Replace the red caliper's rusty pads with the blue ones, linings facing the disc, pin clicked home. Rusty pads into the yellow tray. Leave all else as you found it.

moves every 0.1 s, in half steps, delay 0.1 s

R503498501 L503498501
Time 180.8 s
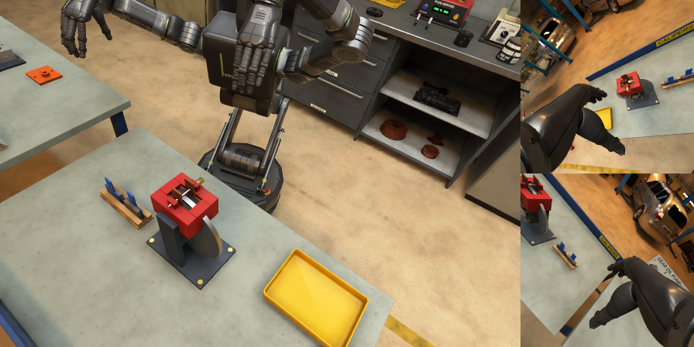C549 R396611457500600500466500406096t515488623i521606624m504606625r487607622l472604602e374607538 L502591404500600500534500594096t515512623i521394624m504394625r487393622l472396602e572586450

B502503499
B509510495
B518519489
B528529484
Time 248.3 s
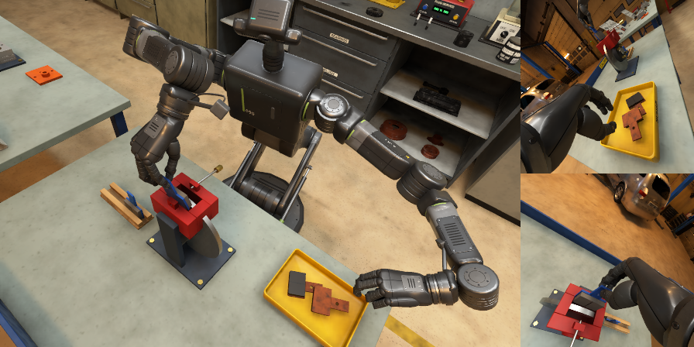C549 R463623351509599493433501426000t515540623i524552625m506554625r490543556l478542551e435595441 L580674314463593505592537488021t515471624i524435625m506435625r490460566l479461560e626648380

R497488509495500491500
R498494507496500495500
hold
hold
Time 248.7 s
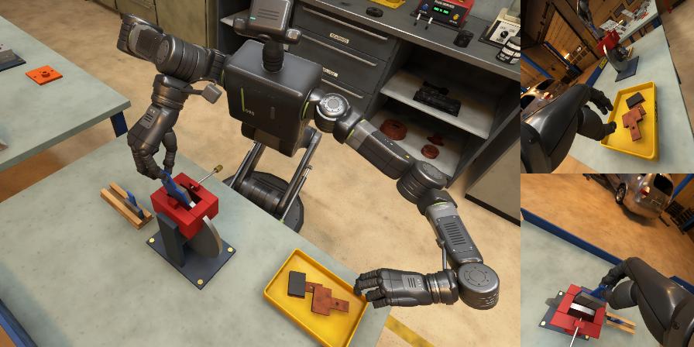C549 R462621352514598489433501426000t515540623i524552625m506554625r490543556l478542551e433595442 L580674314463593505592537488021t515471624i524435625m506435625r490460566l479461560e626648380

hold
Rm498474481
hold
R499500504499500498500
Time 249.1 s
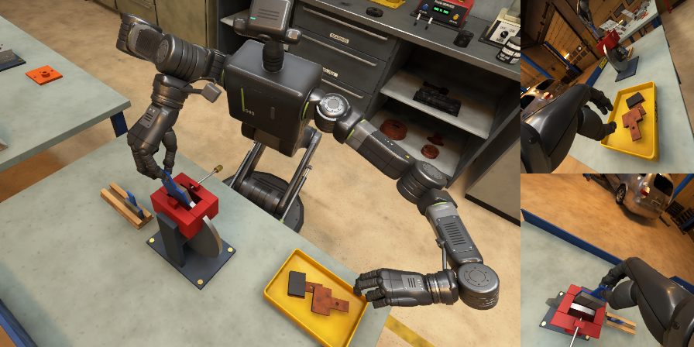C549 R462621352514598489433501426000t515540623i524552625m506554625r490543556l478542551e433595442 L580674314463593505592537488021t515471624i524435625m506435625r490460566l479461560e626648380

R501504504
R501508504
R501508504
R499510504499502498500
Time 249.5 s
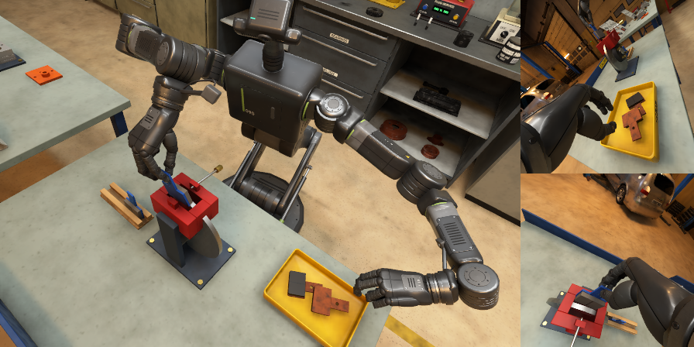C549 R463623352515598489433502426000t515540623i524552625m506554625r490543556l478542551e432596442 L580674314463593505592537488021t515471624i524435625m506435625r490460566l479461560e626648380

R499508503
R494506502
R492500501
R490498501
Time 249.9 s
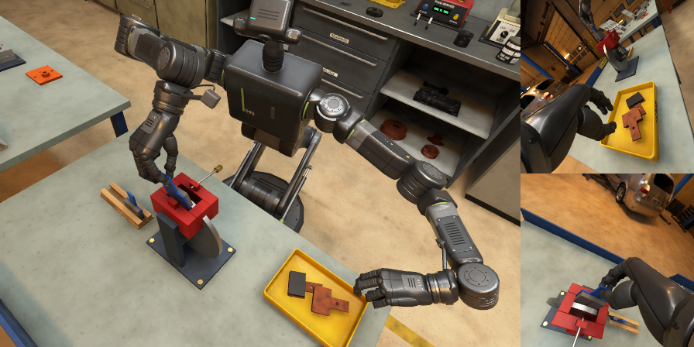C549 R462625352515598489432502426000t515540623i524552625m506554625r490543556l478542551e431597442 L580674314463593505592537488021t515471624i524435625m506435625r490460566l479461560e626648380

R489498499501500502500
R495498497504500505500
R501498496505500509500
R506498494506500511500
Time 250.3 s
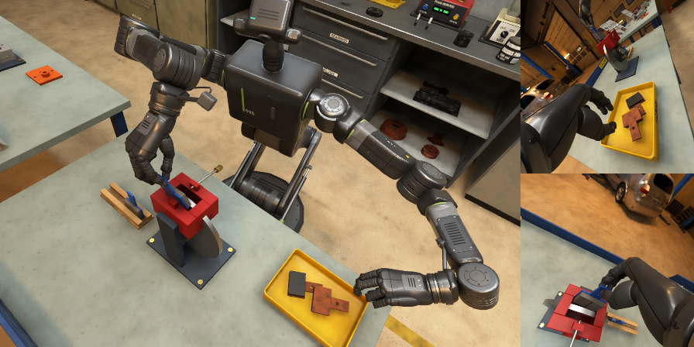C549 R461625351513599491432502426000t515540623i524552625m506554625r490543556l478542551e433597441 L580674314463593505592537488021t515471624i524435625m506435625r490460566l479461560e626648380

R506500494506500511500
R509502495507500508500
R509502495507500508500t510545470
R509502495507500508500
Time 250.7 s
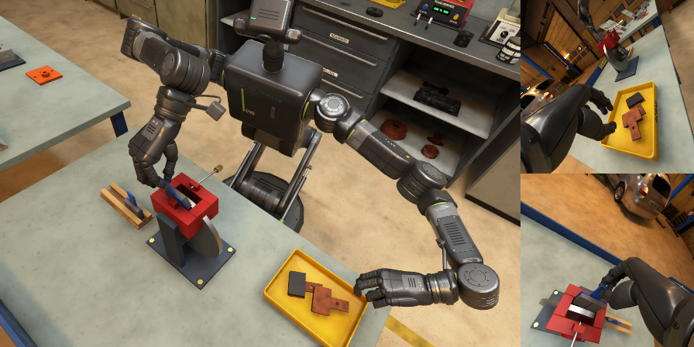C549 R462626350507600496432501426000t515540623i524552625m506554625r490543556l478542551e438596438 L580674314463593505592537488021t515471624i524435625m506435625r490460566l479461560e626648380

R508502497505500509500
R506506500
R504506501501500504500
hold
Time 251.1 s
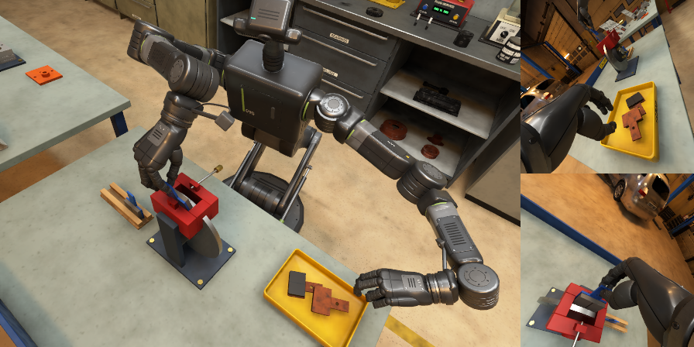C549 R464627349502600499432501426000t515540623i524552625m506554625r490543556l478542551e441596436 L580674314463593505592537488021t515471624i524435625m506435625r490460566l479461560e626648380

R501504502
R499496503
hold
R499498503
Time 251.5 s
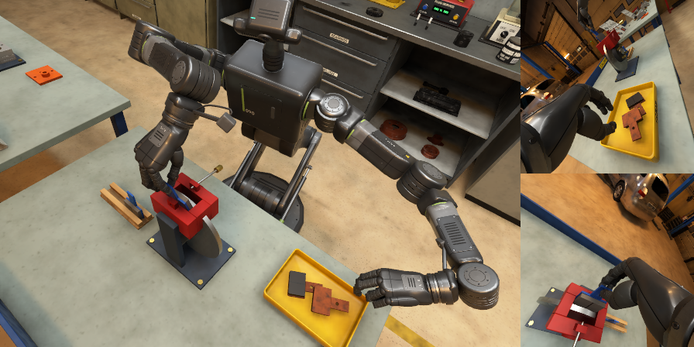C549 R464627349502600500433501426000t515540623i524552625m506554625r490543556l478542551e442596436 L580674314463593505592537488021t515471624i524435625m506435625r490460566l479461560e626648380

hold
hold
hold
R497484509494502494500
R494470519488502489500
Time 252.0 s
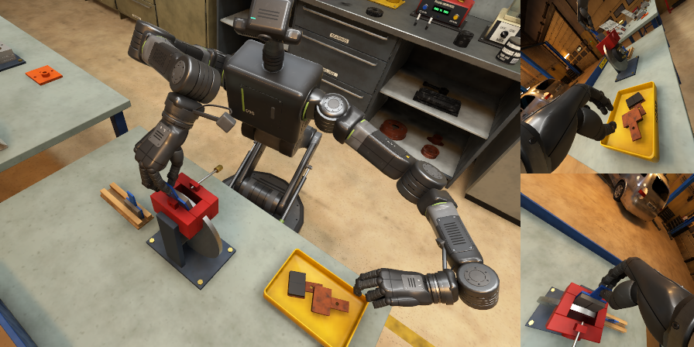C549 R464627349503600499432501426000t515540623i524552625m506554625r490543556l478542551e441596436 L580674314463593505592537488021t515471624i524435625m506435625r490460566l479461560e626648380

R491462522485502486500
R492468522487500485500
R496480514492500488500
R497490509495500491500
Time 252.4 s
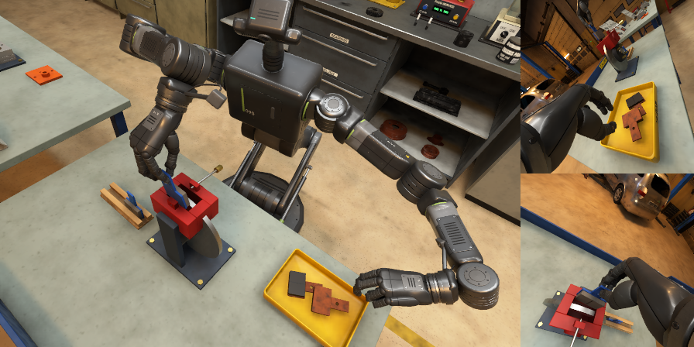C549 R463621352512599490432501427000t516539624i524552625m506553624r490543556l478542551e434595441 L580674314463593505592537488021t515471624i524435625m506435625r490460566l479461560e626648380

R498494507496500495500
R497494505497500497500
hold
hold
